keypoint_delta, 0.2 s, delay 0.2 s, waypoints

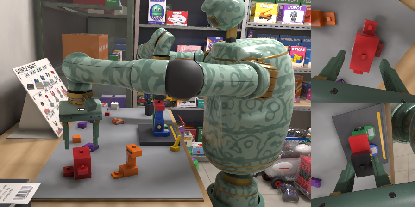R 25 239 1044, 0 100 0, 100 0 9, 32. L -195 314 728, 0 100 0, -95 0 -32, 66. Base. Camera 416, 1 25 97, 100 -5 0

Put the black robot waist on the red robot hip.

R500508500531501503469501497 L501499501498500500498501499 B500500500
